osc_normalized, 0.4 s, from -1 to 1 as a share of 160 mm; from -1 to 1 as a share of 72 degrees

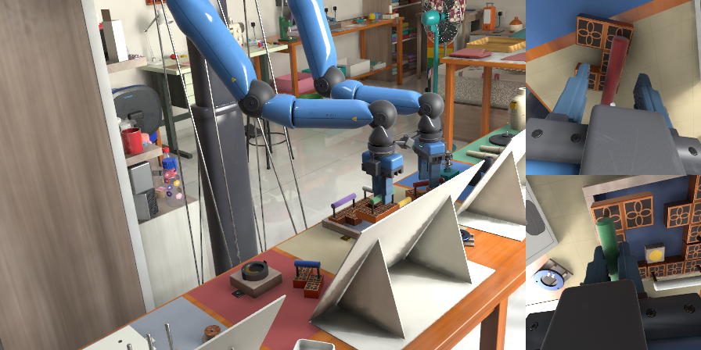R 498 54 892, 0 0 -100, -100 0 0, 15. L 468 310 849, 0 0 -100, 86 -50 0, 54. Base. Camera 1310 -998 1501, -72 59 -37, 66 75 -10

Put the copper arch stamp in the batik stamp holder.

[0.001, 0.001, -0.185, 0.000, 0.000, 0.000, 1.00, -0.002, 0.003, -0.084, -0.001, 0.003, -0.003, 1.00, 0.000, 0.000, 0.000]
